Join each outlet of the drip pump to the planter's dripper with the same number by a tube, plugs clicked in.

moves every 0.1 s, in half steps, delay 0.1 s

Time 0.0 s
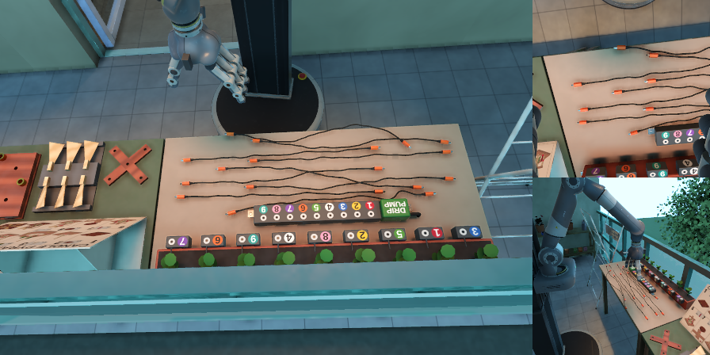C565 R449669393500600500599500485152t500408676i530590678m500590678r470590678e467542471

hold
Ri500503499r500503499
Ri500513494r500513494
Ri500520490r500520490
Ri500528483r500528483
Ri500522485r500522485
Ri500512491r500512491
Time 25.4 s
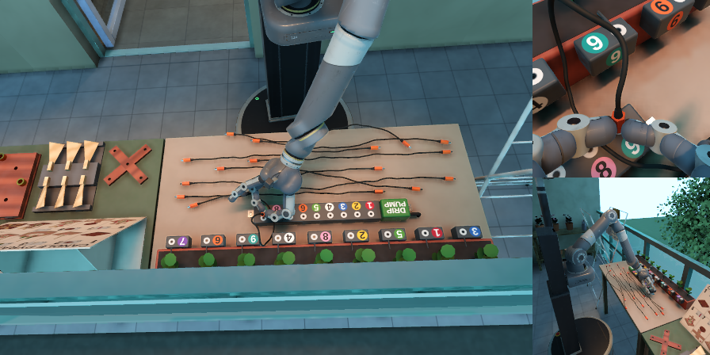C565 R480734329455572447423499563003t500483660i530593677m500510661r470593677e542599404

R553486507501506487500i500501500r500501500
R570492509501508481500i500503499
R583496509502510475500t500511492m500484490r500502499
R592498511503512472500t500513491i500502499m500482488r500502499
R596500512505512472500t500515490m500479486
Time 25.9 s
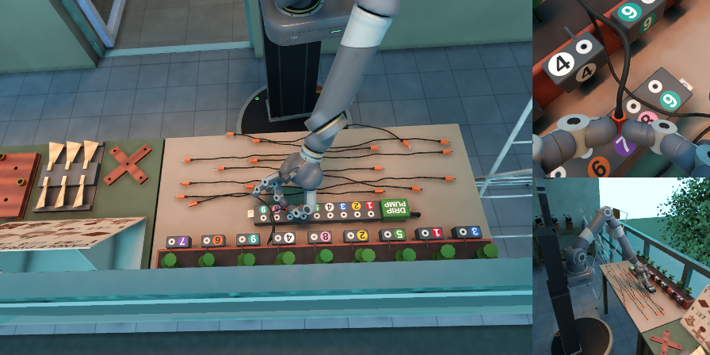C565 R496731331463578450427509568003t500484659i530593677m500510661r470593677e548593412

R601502513507512471500t500516489m500477484
R599502514507512471500t500518488m500474482
R599502514509510473500t500519486m500472479
R598502512509510473500e531502525
R598502512512512474500e531506523
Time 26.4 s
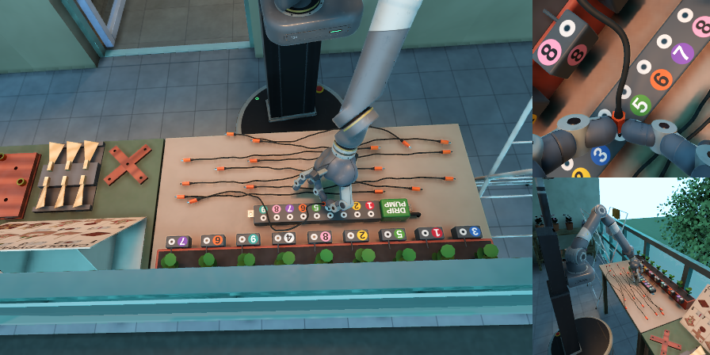C565 R527732336482590459442524578003t500484660i530594676m500510661r470594676e558592421

R596502512515512478500
R597502514515512479500
R599502514515512479500
R598502512518514481500
R598500512520514482500
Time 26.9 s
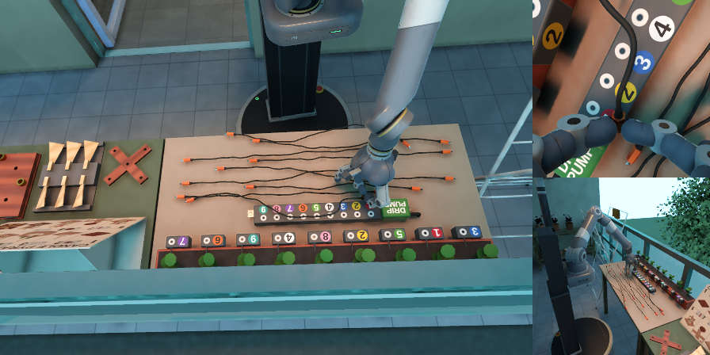C565 R553732340496596472456524587003t500484660i530594676m500510661r470594676e569596427

R599502514521514484500
R599502514521516486500
R598502512524518488500
R598504512524518488500
R596512512524518490500
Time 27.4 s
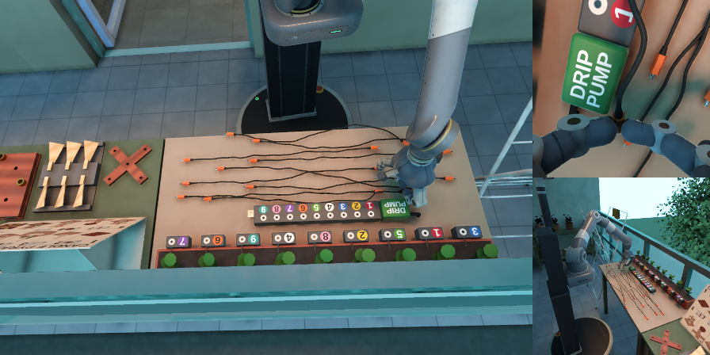C565 R584733344508600494475508597003t500484660i530594676m500510661r470594676e578605428

R590522512522518490500
R570538509521518493500
R547548506517516494500
R523548500511512495500
R506540500507508496500
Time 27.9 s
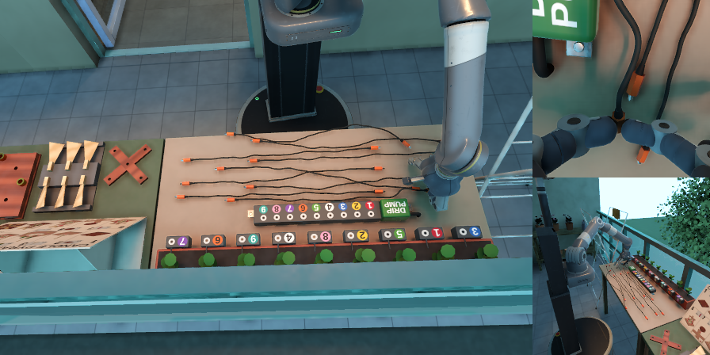C565 R603741347514598511491491599003t500484660i530594676m500510661r470594676e582619422

R500530500
R498520499501500498500t500516489i500498501m500477485r500498501
Rt500513491i500497501m500482489r500497501
R500506500t500515490i500498501m500480487r500499501
Rt500517488i500500501m500478485
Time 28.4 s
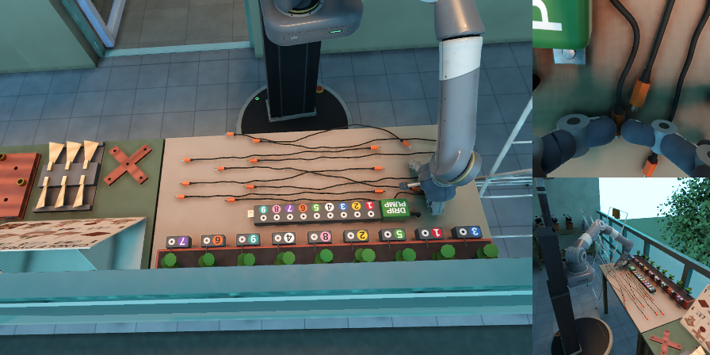C565 R604748347516598514494487599003t500483660i530593677m500510661r470593677e581625418

Rt500518487i500501500m500475484r500501499
Rt500514491m500481489
Rt500504498i500500499m500494498r500500499
Rt500499500m500501501r500500501
Rt500498499i500499500m500503500r500500501
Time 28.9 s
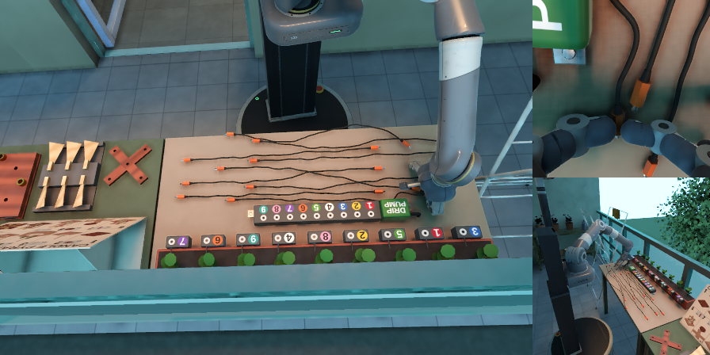C565 R604748347516598514494487599003t500483660i530594676m500510660r470593676e581625418

Rt500496499m500504500
Rt500495500i500501500m500506500r500501499
Rt500492499i500516492m500510500r500516492
Rt500495499i500516491r500519490
Ri500524484r500519489
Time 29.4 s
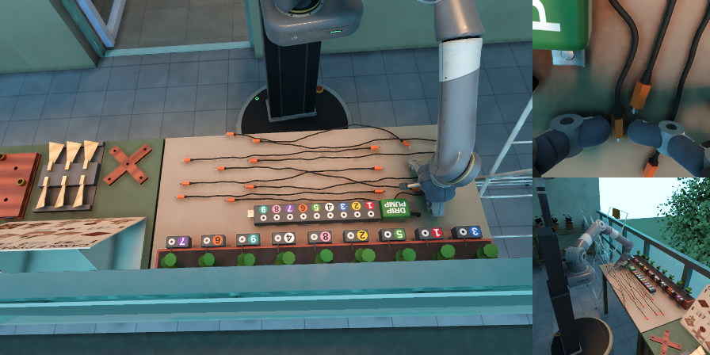C565 R604748347516598515494486599015t500478659i530599674m500516660r470597676e581625418

Rt500500499r500512492
Rr500509493
Ri500506496
Rr500505496
Rr500505496
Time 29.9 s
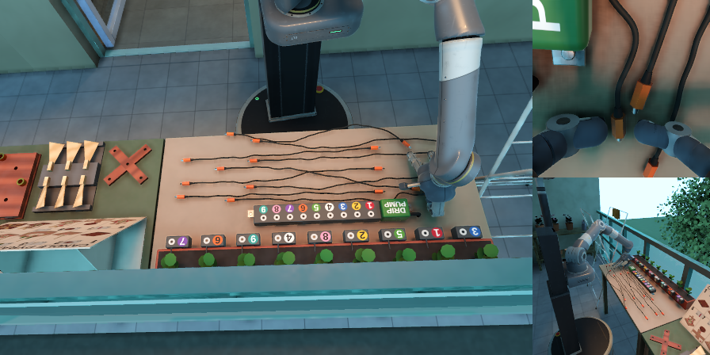C565 R604748347516598514494487599022t500476658i530623658m500522660r470617664e581625418

Ri500501499r500505496
Rr500505495
hold
hold
R500496500
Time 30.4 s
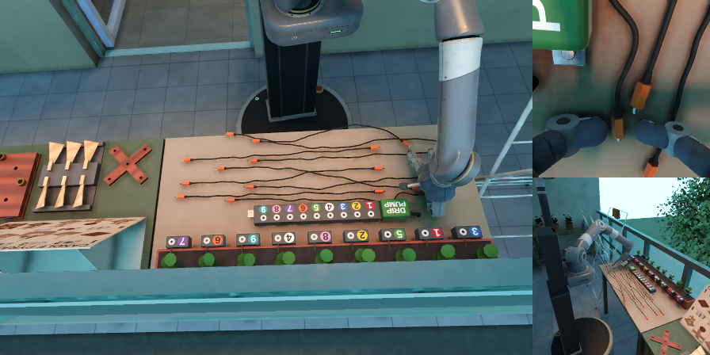C565 R604748347516598514494487599022t500476658i530624657m500522660r470623658e581625418

R500490500
R500486500499502498500
R501484502497504495500
R502484501493510489500
R504482501489514482500
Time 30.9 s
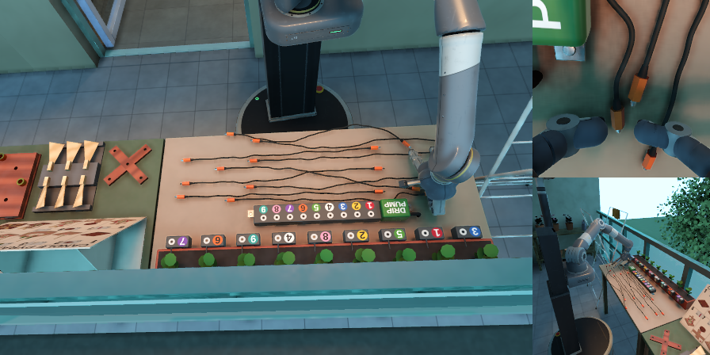C565 R604745347520597512496489599022t500476658i530625657m500522660r470625657e581622419

R505482503487516481500
R505482503487516481500
R507488504493510487500
R504494501
hold
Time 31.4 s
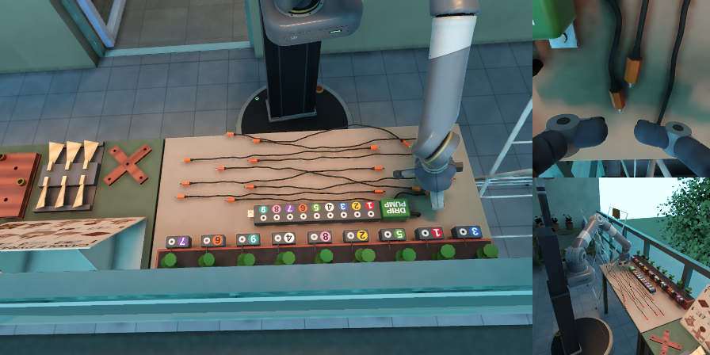C565 R606741347534594499507498600022t500476658i530625657m500522660r470625657e578611422

hold
hold
hold
R502508499
R502516499
R500522500
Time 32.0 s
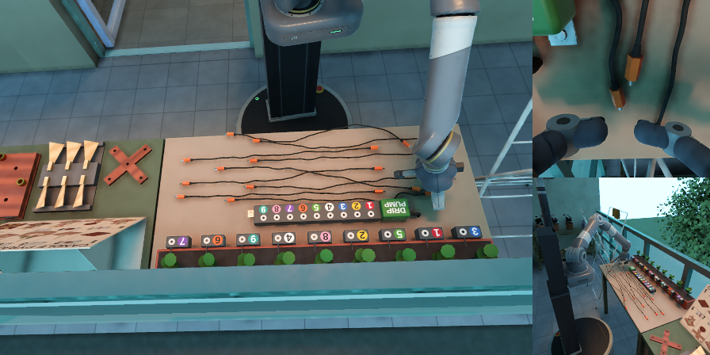C565 R606742347534594499507498600022t500476658i530625657m500522660r470625657e578612422

R500526500
R498530501
R496528499
R489518497
R483508498
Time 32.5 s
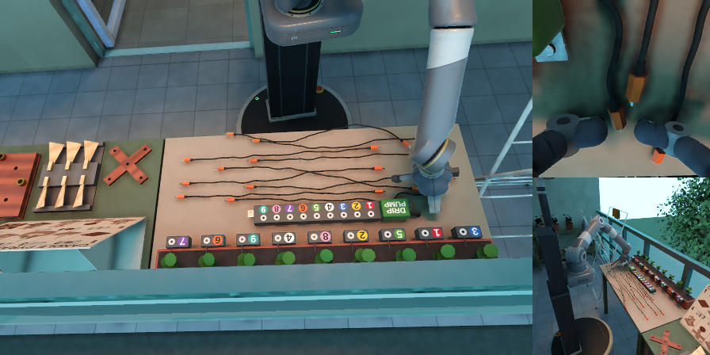C565 R606749347534594500507498600022t500476658i530625656m500522660r470625657e578616420

R483508498498500499500
R487508499i500498502
Ri500497503
Rt500499501
R496508501i500496504
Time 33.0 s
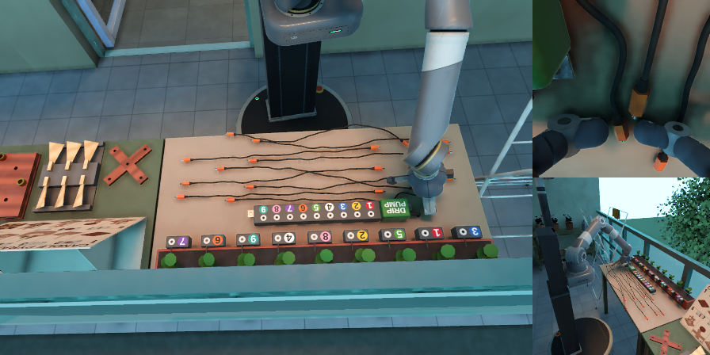C565 R604749347535594499508498600021t500477657i530627655m500521660r470625657e577616418

Rt500499502i500495505
Rt500503501i500496503m500496500
R496504501t500504501i500497502m500495500
R496500501498500501500
Rt500504500i500499501m500495500
Rm500495500
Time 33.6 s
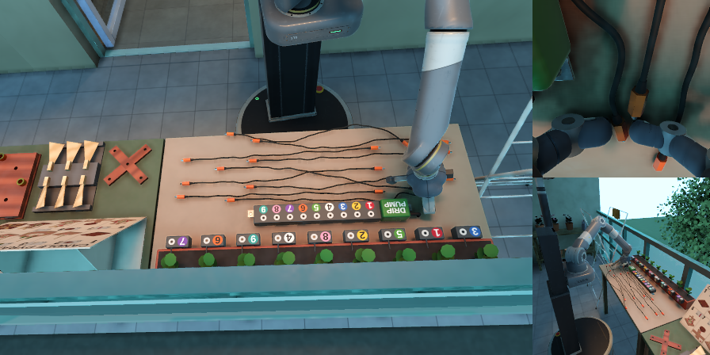C565 R603749347535594500508497600014t500480658i530624657m500517660r470625657e577616418

Rt500503500i500501499m500495500
R500502500t500504500m500495500
R500496500t500499500m500499500
R500490500t500505496i500498502m500490494r500497503
R500482500t500511493i500495504m500481487r500494505
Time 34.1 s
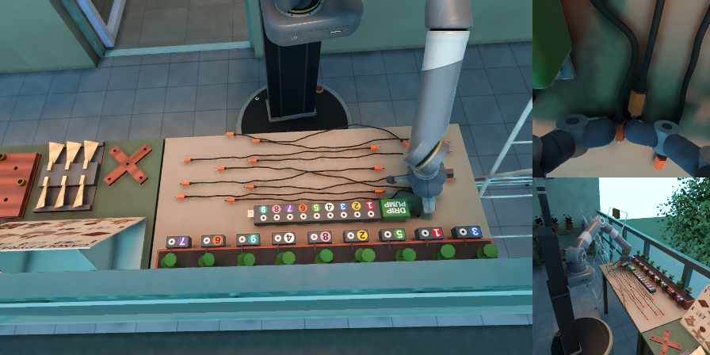C565 R603749347535594500508497600006t500483658i530624658m500513661r470625657e577616419

R496472499498498501500t500513491i500492506m500479485r500493506
R483462498495496503500t500510494i500491507m500485491r500492506
R468458498492494508500t500506496i500492506m500490494r500492506
R451456496487488514500i500492505m500491495r500492506
R436458494482484519500i500492505r500492505
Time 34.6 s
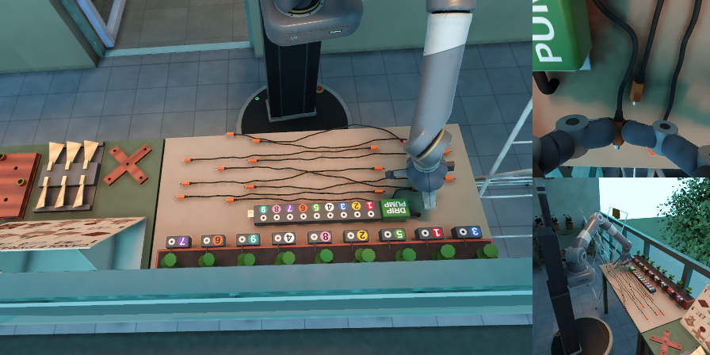C565 R598739346531595496504503600004t500483657i530612667m500511659r470614665e576609422

R426460492479484522500t500507496i500492505m500490494r500492505
R421462491477486523500t500508495i500492505m500487492r500492505
R419464492477486524500t500507496i500492504m500489494r500492505
R417466492478486526500t500508495m500487492r500492504
R417468492478486526500t500510494i500496502m500484490r500493504
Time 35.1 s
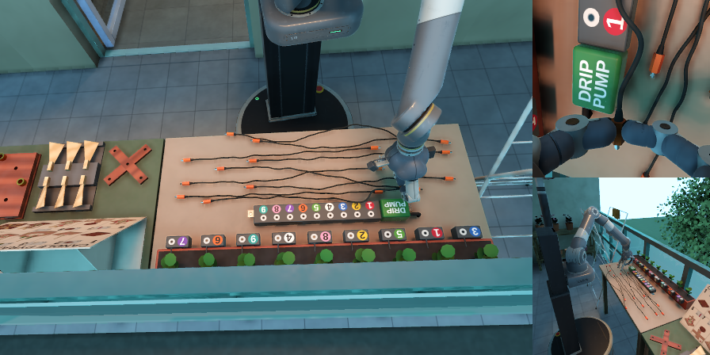C565 R576728344512597479486523596004t500483657i530600674m500511659r470602673e574597432

R415468491478488526500t500512493i500496502m500482488r500494503
R413466492478490526500t500513492m500480486
R414466493476490527500t500515491m500477484
R414468493478490528500
R412470494479492530500t500517490m500475483r500499500
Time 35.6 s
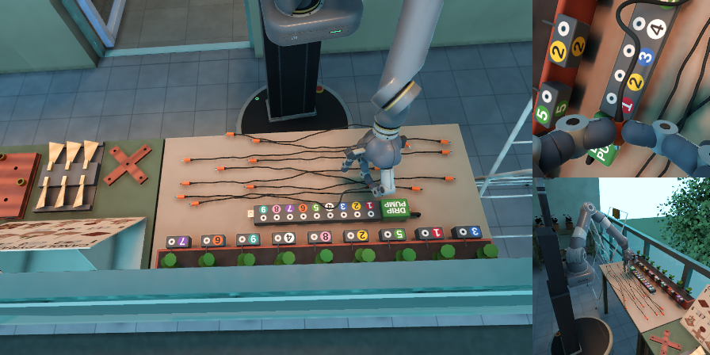C565 R552719341493591458467537587003t500484657i530595676m500511659r470595676e571589440

R412474496479494530500
R410474496479494530500
R406476497481496532500
R407480499484496533500
R410482503484496533500
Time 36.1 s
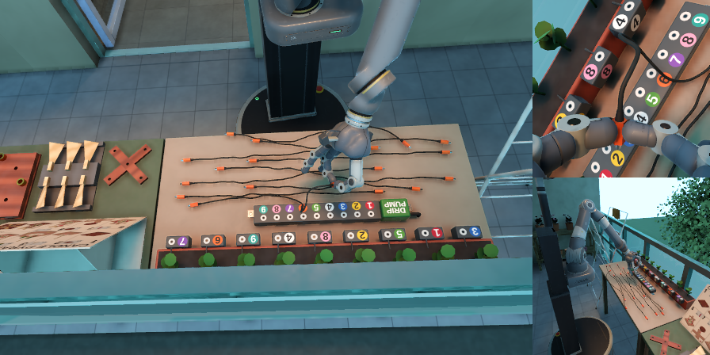C565 R528712340474578443452541578003t500484657i530595676m500511660r470594676e566584442

R408484503484498533500
R408484503486498535500
R411484500488498534500e522532474
R411490498488498534500e528546464
R410502496489498536500
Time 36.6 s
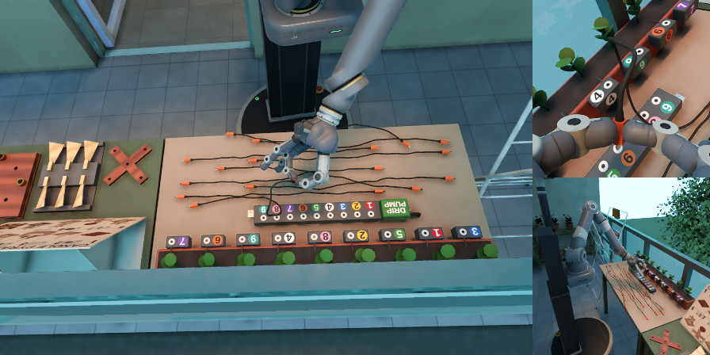C565 R500706340453555431436531570003t500484657i530595676m500511660r470594676e566586436

R420522488491498535500
R432542478491498535500e523602420
R451560471493498535500e507608414
R465572470494498534500e497612418
R480572472496498532500e512622443
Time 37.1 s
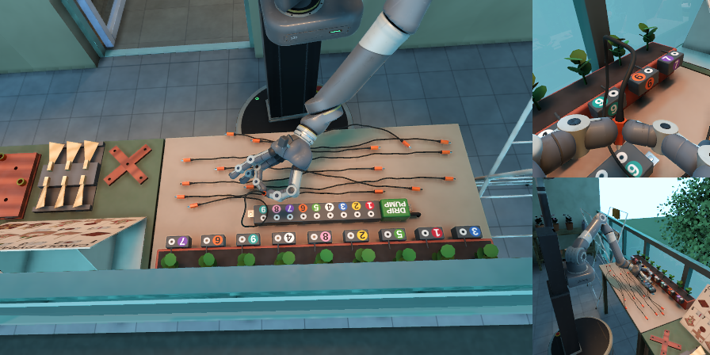C565 R481715334440531426426513566003t500484657i530595676m500511660r470594676e571609417

R490566476497498528500e525622469
R495550481496498517500
R496536486498498509500t500515491i500499500m500476484
R497524490t500513492i500498500m500478486r500499500
R500516494501500502500t500510494i500496501m500483490r500496502
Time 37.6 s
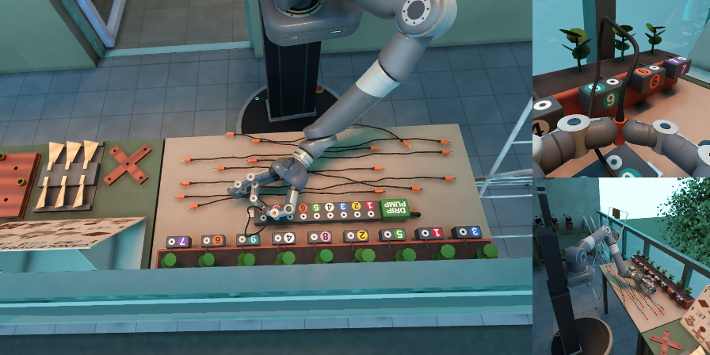C565 R478730329437518425424500564003t500484658i530594677m500511660r470594676e574637407

R501508496t500507496m500487493
Ri500499500r500499501
R498500501i500501500r500501499
hold
Ri500502499r500502499
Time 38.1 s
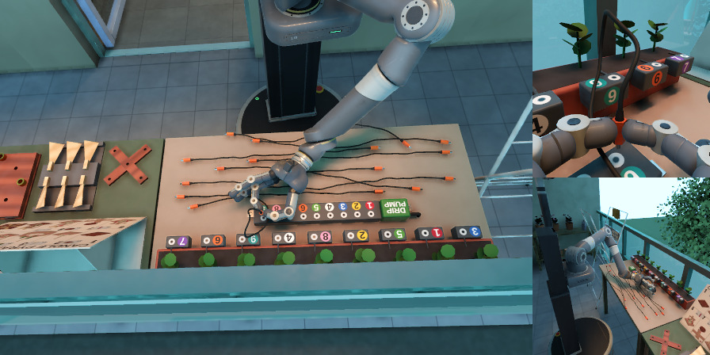C565 R478731328436517425424500565003t500484658i530592677m500511660r470592677e574639406

hold
hold
R500506500498500501500
R501512498495500503500
R501514496493500506500
R501516496495500505500
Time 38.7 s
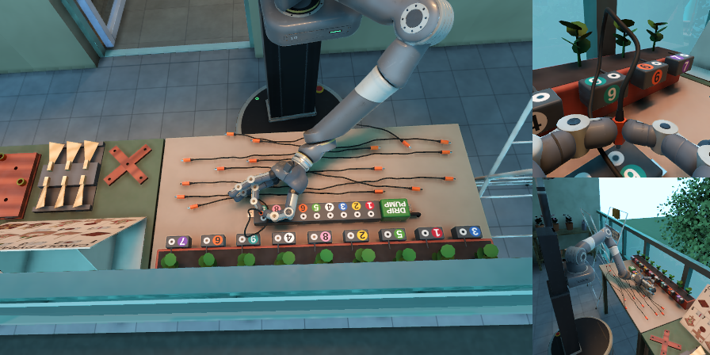C565 R478732328436515425424500565003t500484658i530593676m500511660r470594677e575642406

R499516498495500503500
R500512500
R500508500
R498506501
R498506501
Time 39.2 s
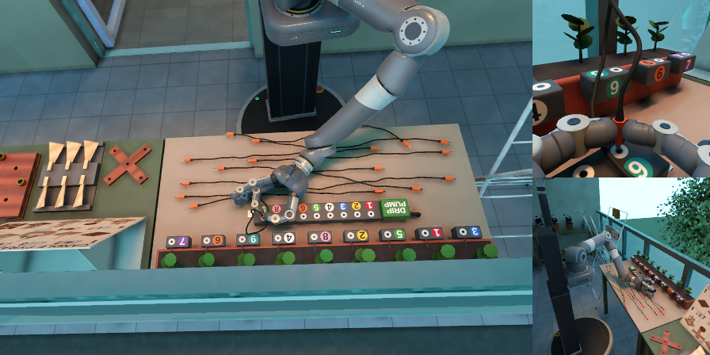C565 R479736327436511424424500565003t500484658i530593676m500511660r470594677e576649406

R500508500
R500510500
R500512500t500509495i500501500m500485491r500501500
R503514503t500511494m500482489
R506518507t500513493m500480487
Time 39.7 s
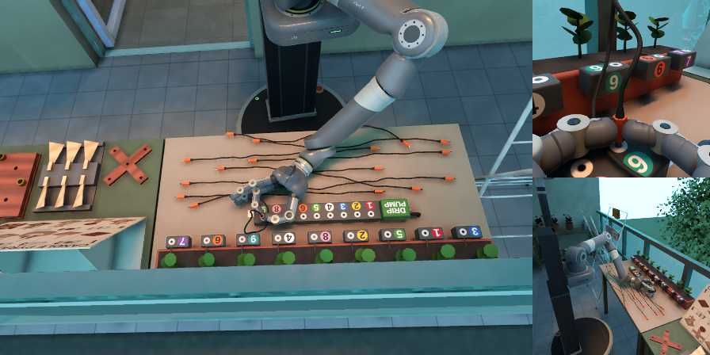C565 R478738327436511424424500565003t500484658i530594676m500511660r470594677e576651406

R505520505t500514492m500477485
R505522505t500516490m500475482
R505526505t500517489m500472480
R503532505t500518489
R503532505
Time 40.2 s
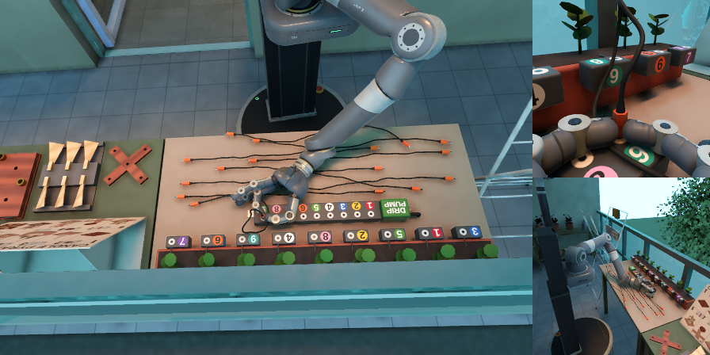C565 R479740328436510424424501565003t500485658i530594676m500511661r470594677e576654406

hold
R503530505502498501500
hold
hold
R502516501
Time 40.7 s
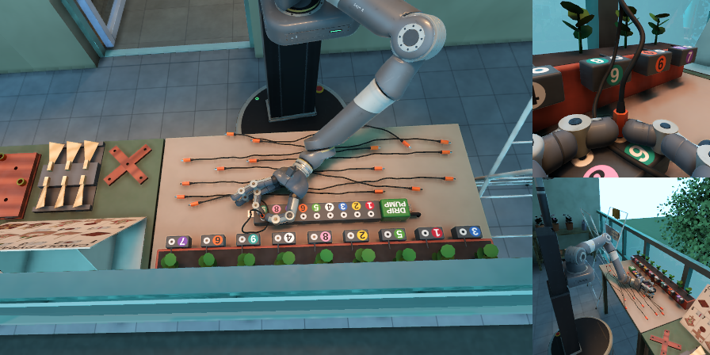C565 R479740328436510424423501564003t500485658i530594676m500511661r470595677e576654406

R500502500t500513491i500507497m500478484r500507497
R500500500t500504496i500520489m500492493r500517491
R500500500501500502500t500496499m500504498r500527482
R499494498502500499500t500495500i500519487m500507499r500523483
R497488497505500497500t500494500i500515489m500507500r500519484
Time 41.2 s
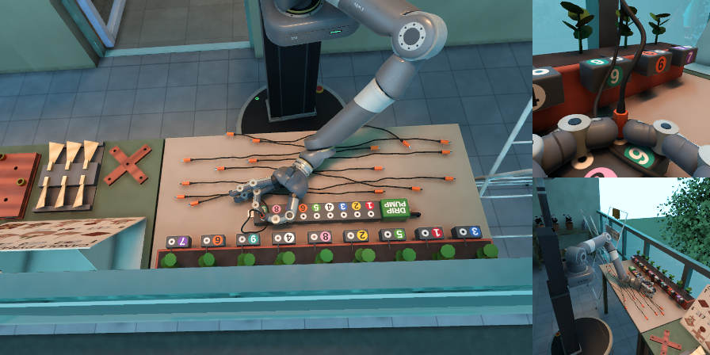C565 R479739328436511424423501564004t500485657i530610668m500512660r470610669e576653406

R495484497507500496500r500513488
R495482497507500494500t500498500m500501500r500504497
R495482497507500494500r500499502
R497482495507500494500m500499500r500496504
hold
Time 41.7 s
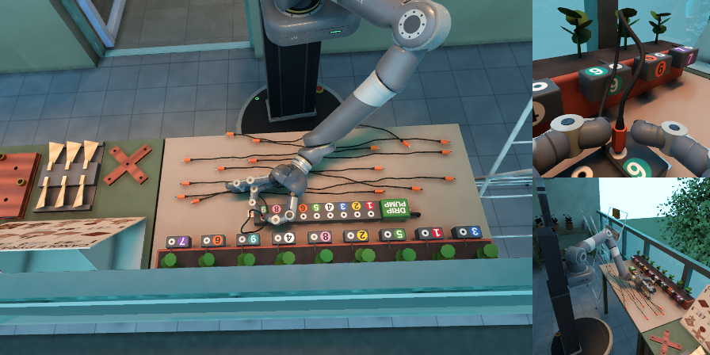C565 R478735327437518425423500564015t500479657i530624657m500518660r470628654e574643405

R498498501
Rr500502498
hold
Rt500504500m500496500r500502498
R498500499t500505500m500495500r500502498
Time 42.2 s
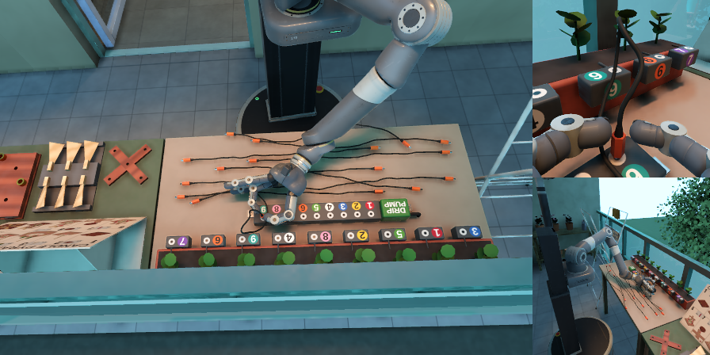C565 R478734327437521425423500564015t500479657i530624657m500518660r470623659e573640405

R495500497
Rt500504500m500495500
Rt500498500m500495500
Rt500499500m500499500
Rt500506497i500497502m500490494r500501499
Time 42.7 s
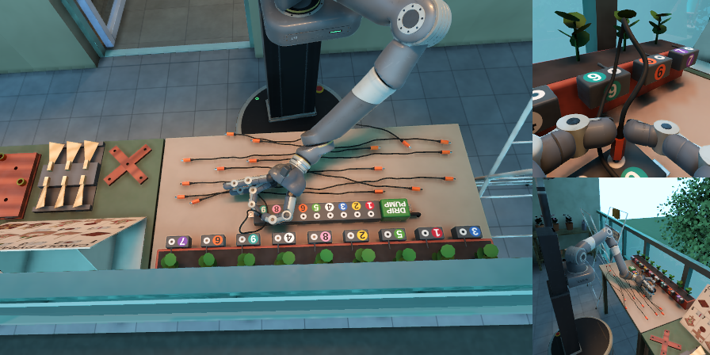C565 R477734326437520425423500564005t500483658i530624657m500511660r470621660e572640404

R502504499t500514493i500494505m500481487r500498502
R504506501t500518490i500493506m500475482r500494505
R503510503i500492506r500492506
R501512504i500492506m500476484r500491506
R501516504i500492506r500493505
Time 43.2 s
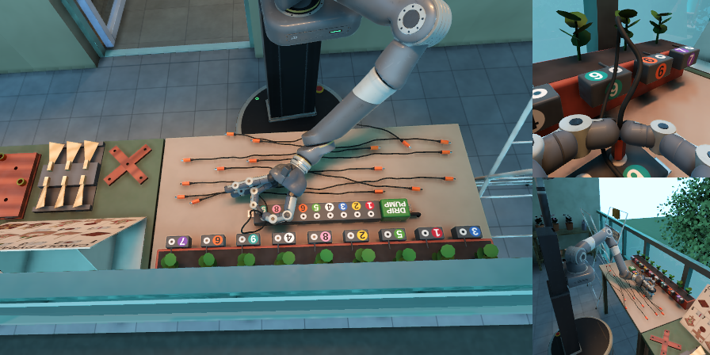C565 R478734326437520425423501564000t500486656i530616664m500509658r470614666e573640405

R501518502t500516491i500492505r500492505
R499518502i500492505r500492505
R499524502i500492505
R499530504i500492505r500495503
R499534504i500492504r500496502
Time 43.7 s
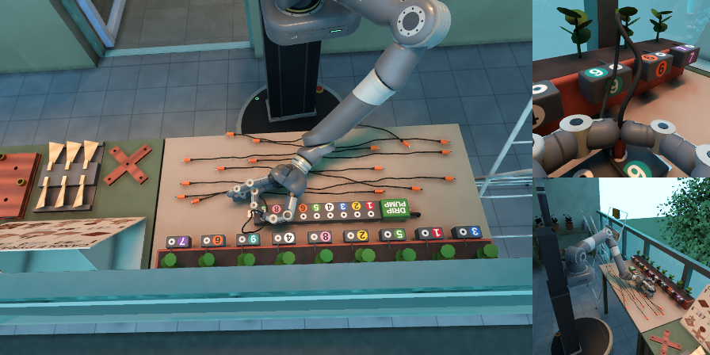C565 R478735327437519425423501564000t500486657i530604672m500509658r470604673e573642405

Ri500496502
Ri500497501r500498501
Ri500497501r500497501
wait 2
R499526502i500499500r500497501
R499516502
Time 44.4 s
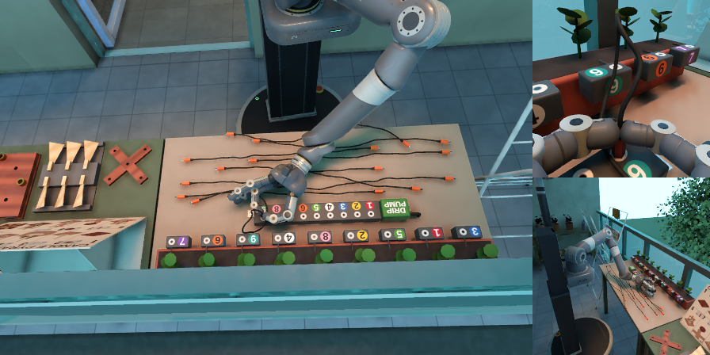C565 R478735327437520425423501564000t500486657i530595676m500509658r470597675e573642404

R500506500
R500498500
R500496500
Rt500516490m500475483
Rt500513492i500498501m500479487r500498501
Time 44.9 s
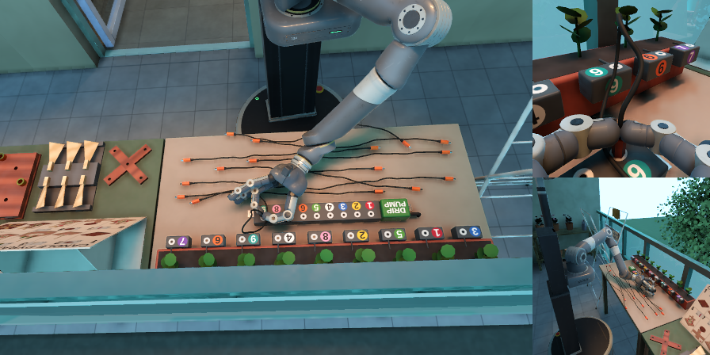C565 R478735327437521425423500564000t500487657i530595676m500509659r470595676e573640405

Rt500510495i500495502m500483491r500495502
Rt500507496m500488494
Rt500508496i500499501r500498501
Ri500502500m500487493r500502499
R498496499
hold
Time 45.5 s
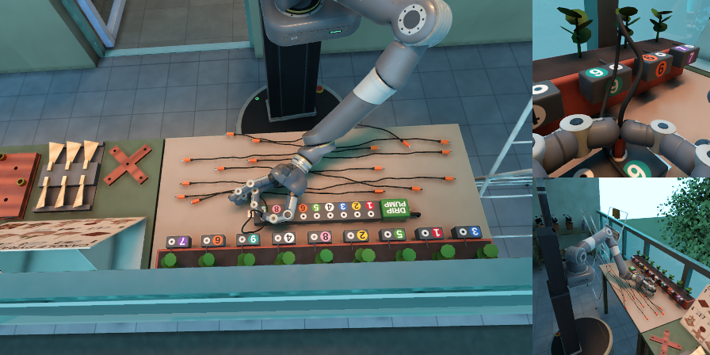C565 R478735327437520425423500564000t500486658i530591678m500509660r470591678e573641405

Ri500501499r500502499
Rt500510494m500484490
Rt500512493m500482489
R500498500t500510494i500504498m500484490r500504499
R500502500t500502497i500514493m500495495r500514493
Rt500492500i500520489m500508499r500522488
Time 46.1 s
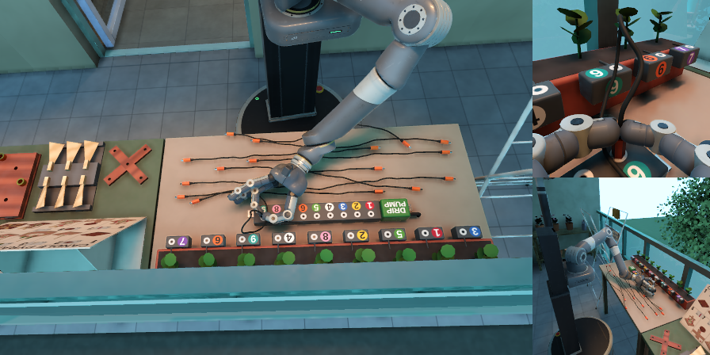C565 R478735327437520425423500564000t500487658i530595676m500509660r470597675e573641405

Rt500489501i500522486m500513500r500517489
Rt500489502i500518487m500513501r500515489
Rt500494500i500512490m500508501r500506495
Rr500507494
Rr500506495
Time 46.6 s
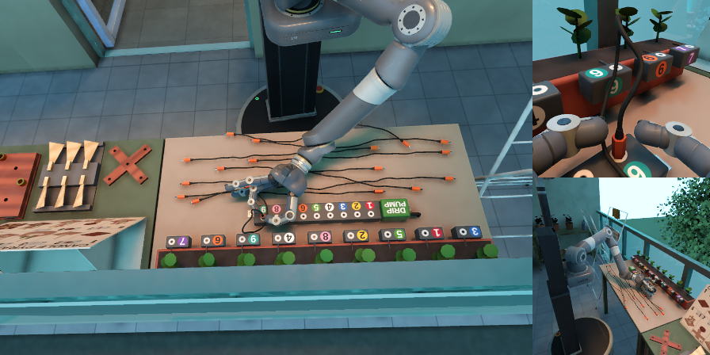C565 R478735327437520425423500564023t500476658i530622658m500522660r470617664e573641405

R500502500m500499500
R500504500i500501500r500505496
Rr500505496
hold
hold
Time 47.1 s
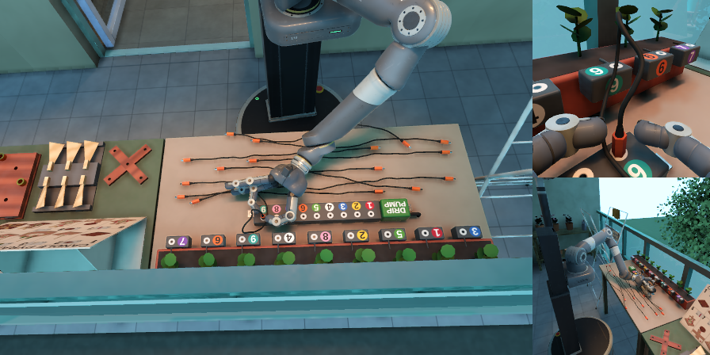C565 R478736327437520425423500564023t500475657i530625656m500521660r470623659e573641405

R503498505r500502498
R507496511t500501500
R512494515r500503497
R519490518
R531484525501498498500
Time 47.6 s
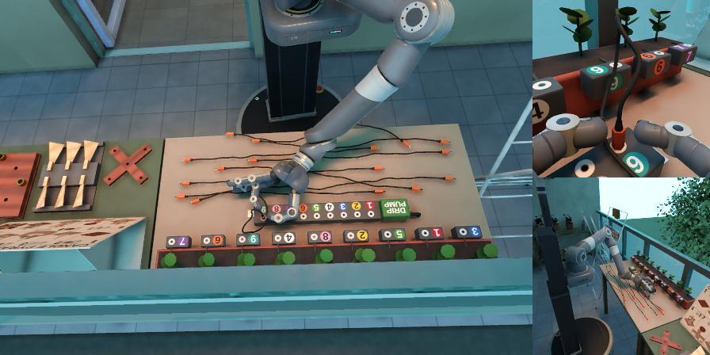C565 R480734329437521425423500564022t500476657i530625657m500521660r470622659e574640406

R543480530502498493500
R558474532504496484500
R572470531507492478500
R586474527509490473500
R593482523513490470500
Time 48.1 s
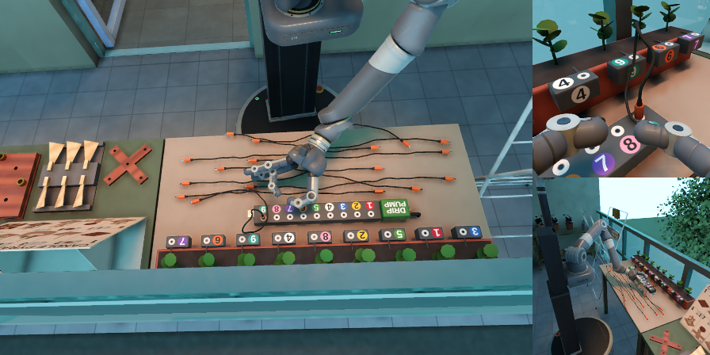C565 R496728337445532423421508561022t500476657i530625657m500521660r470622659e578624415

R598490520515490469500
R597494516515490469500
R599498514517490469500
R597500514519490468500
R594502513521490468500
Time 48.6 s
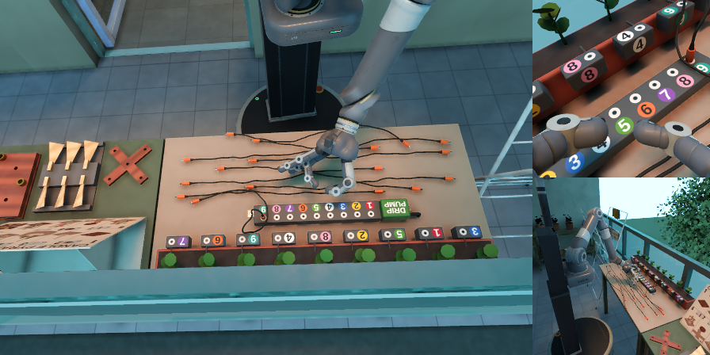C565 R524726343465556425420524556022t500476657i530625657m500521660r470622659e570598425

R592502511521490470500
R592500511524492471500
R592500513525494471500
R592500511525496471500
R590500512526500473500
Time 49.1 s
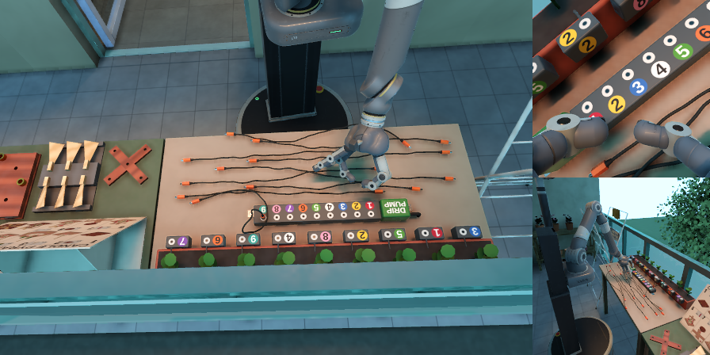C565 R550727347488577438425534557022t500476657i530625657m500521660r470622659e558584430

R590500512528502474500
R590500512529504476500
R585500511529508478500e553518528
R585500511529510478500e551524522
R579500510528514480500e545528513
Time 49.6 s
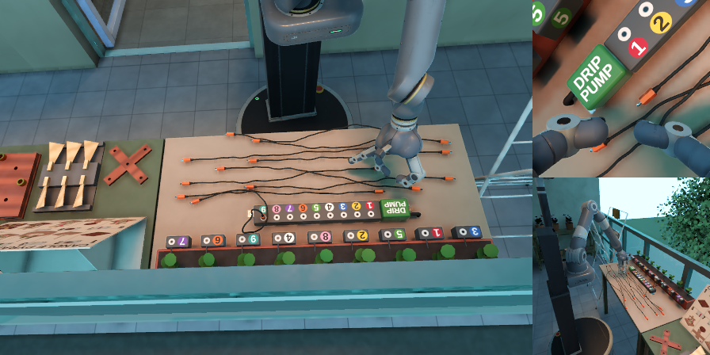C565 R575728351504592460437533570022t500476657i530625657m500521660r470622659e564584437

R577500509527518483500e536530505
R573500510527520483500e529528499
R569502511525522483500e523528494
R565502510523524486500
R563502511521524486500
